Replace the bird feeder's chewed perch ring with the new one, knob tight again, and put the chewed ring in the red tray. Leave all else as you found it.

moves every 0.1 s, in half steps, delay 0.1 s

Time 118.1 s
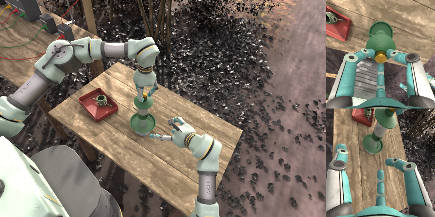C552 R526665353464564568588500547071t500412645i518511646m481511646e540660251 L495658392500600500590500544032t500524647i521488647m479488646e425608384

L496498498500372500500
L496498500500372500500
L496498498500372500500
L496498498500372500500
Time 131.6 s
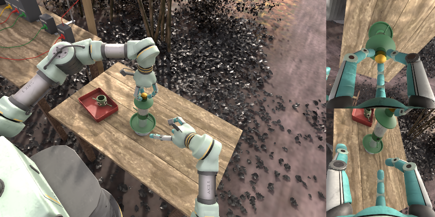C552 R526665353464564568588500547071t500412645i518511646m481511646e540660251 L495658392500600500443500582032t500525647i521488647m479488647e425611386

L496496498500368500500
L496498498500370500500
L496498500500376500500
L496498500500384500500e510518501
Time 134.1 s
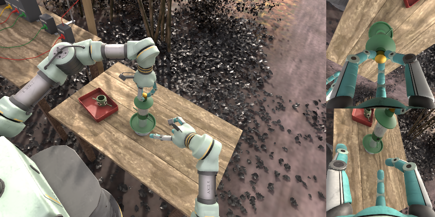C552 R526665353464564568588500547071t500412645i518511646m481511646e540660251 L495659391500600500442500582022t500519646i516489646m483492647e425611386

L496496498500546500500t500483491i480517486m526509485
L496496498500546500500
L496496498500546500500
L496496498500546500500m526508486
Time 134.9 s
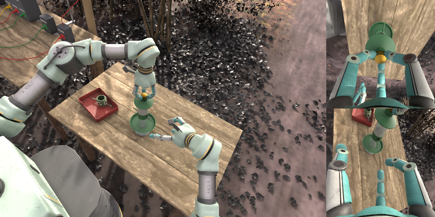C552 R526665353464564568588500547071t500412645i518511646m481511646e540660251 L495659391500600500492500600021t500519646i515489646m483492646e425610385

L496496498500516500500i481518487m526507486
L496496498500516500500
L496496498500516500500
L496496498500516500500i482519486m527506485
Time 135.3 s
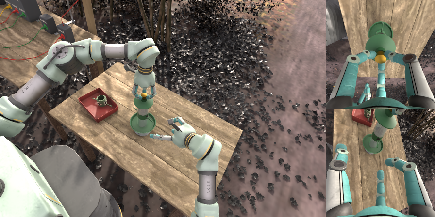C552 R526665353464564568588500547071t500412645i518511646m481511646e540660251 L495659392500600500502500600021t500519646i515489646m483493646e425610385

L496496498500516500500
L496496498500518500500
L496496498500518500500
L496494498500518500500
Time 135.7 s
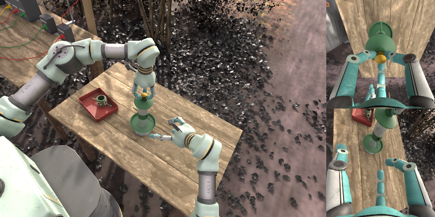C552 R526665353464564568588500547071t500412645i518511646m481511646e540660251 L495659392500600500512500599021t500519646i515489646m483493646e425610385

L496494498500516500500i482520486m528505485
L496496498500516500500
L494496499500516500500
L494496499500518498500t499484492i483521486m528504485
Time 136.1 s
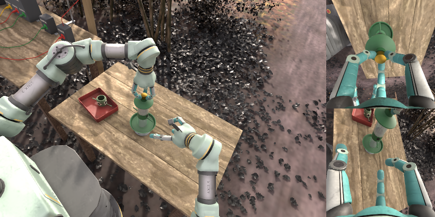C552 R526665353464564568588500547071t500412645i518511646m481511646e540660251 L495659391499600500521500598021t500519646i515489646m483493646e425609385

L494496499500518498500
L496494498500516500500
L496494498500516500500
L496496498500518500500t499484492i483522486m529503485
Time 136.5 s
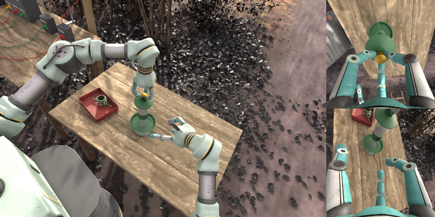C552 R526665353464564568588500547071t500412645i518511646m481511646e540660251 L495659391500600500532500595021t500519646i515489646m483493646e425609385

L494496499500518500500
L494496499500518500500
L494494499500516500500
L496498498500498500500t499483492i484523486m529502485
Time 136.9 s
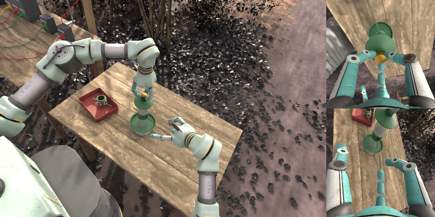C552 R526665353464564568588500547071t500412645i518511646m481511646e540660251 L495659391500600500540500592021t500519646i515489646m483493646e425609385

hold
hold
hold
hold
Rt500512503i521512502m479512502 Lt499488495i487516491m521502491
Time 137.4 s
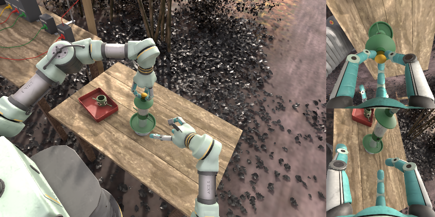C552 R526665353464564568588500547071t500412645i518511646m481511646e540660251 L495659391500600500536500593021t500519646i516490646m483492646e425609385

R498496502t500522501i539522500m462522500 L494496501500502498500t500496499i496505498m506500498
Rt500512501i543525500m457525500 Lt500501500i501500500m499500500
Rt500495499i538521498m463521498 L494496501t500502500i502499500m498499500
Rt500489499 L496492498t500503500i503499500m498498500
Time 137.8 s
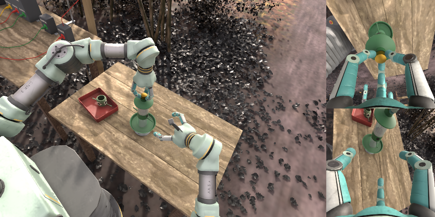C552 R526665353464564568588500547126t500426647i560535648m440535648e540660252 L495658391500600500537500593025t500521646i517488647m481492647e425609385

Rt500492499 L496484498t500504500i505498500m497497500
Rm496502499 L496468498t500513500i512494500m489491500
Rt500499500i501501500 L494456499t500520500i518491500m483488500
L488448499500500496500t500526500i523488500m478486500
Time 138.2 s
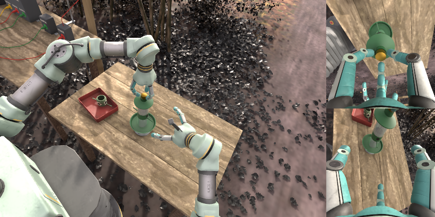C552 R526665354464564568588500547142t500418646i571541646m429541647e540660252 L495654392500600500537500593048t500533647i527484647m472485647e425606383

L476450500501502490500t500527500i524486500m476485500
L452460504500504480500t500528500i525486500m476485500
L428474507501508470500t500525500i525486499m475485499
L408490508501510462500t500525499i523487499m478487499
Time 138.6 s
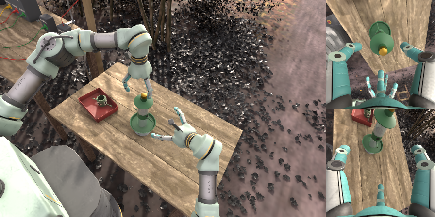C552 R526665353464564568588500547142t500418647i571541646m429541646e540660252 L488646392511599501539495592114t500566647i556468648m444468648e412603390

L396502508502512456500
L392508506500512454500
L392510504500512452500t500502500
L402510503498512458500
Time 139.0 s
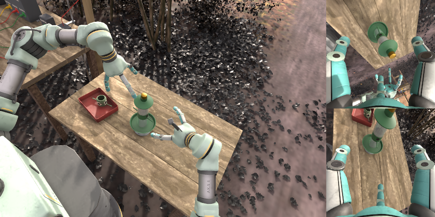C552 R526665354464564568588500547142t500418647i571541646m429541646e540660252 L470647394540592500542482589142t500583646i571459647m429459646e380614405

L418508504497510466500
L442504501498508476500
L464502499499504484500
L482500498499502492500
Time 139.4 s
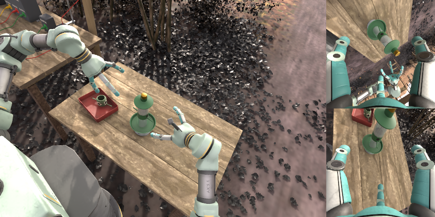C552 R525665354464564568588500547142t500418647i571541646m429541646e540660252 L458648395556583496543475587142t500583646i571459647m429459646e360625408

hold
L498498498
hold
hold
hold
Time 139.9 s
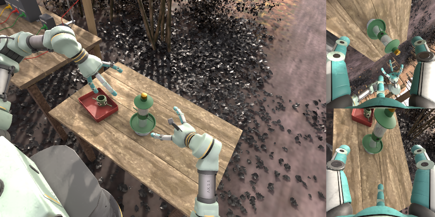C552 R526665354464564568588500547142t500418647i571541646m429541646e540660252 L457649395557582496543475587142t500583646i571459647m429459646e359626408

hold
R500498496 L502498498
hold
hold
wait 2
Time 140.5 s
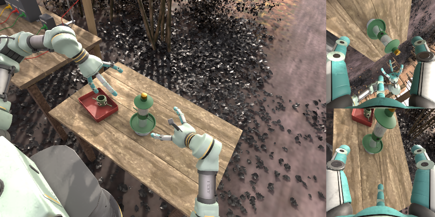C552 R526665353464564568588500547142t500418647i571541646m429541646e540660252 L458649395557582496543475587142t500583646i571459647m429459646e359625408

hold
hold
hold
hold
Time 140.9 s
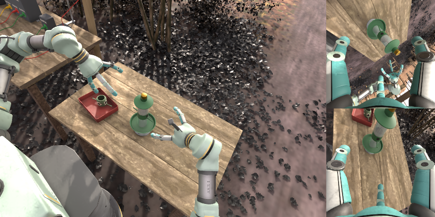C552 R526665353464564568588500547142t500418647i571541646m429541646e540660252 L458649395557582496543475587142t500583646i571459647m429459646e359625408

hold
hold
hold
hold
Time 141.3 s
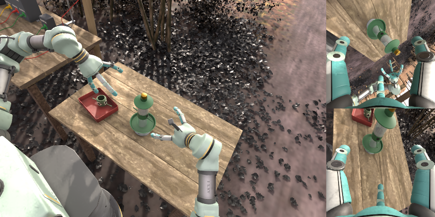C552 R526665353464564568588500547142t500418647i571541646m429541646e540660252 L458649394557582496543475587142t500583646i571459647m429459646e359625408

done
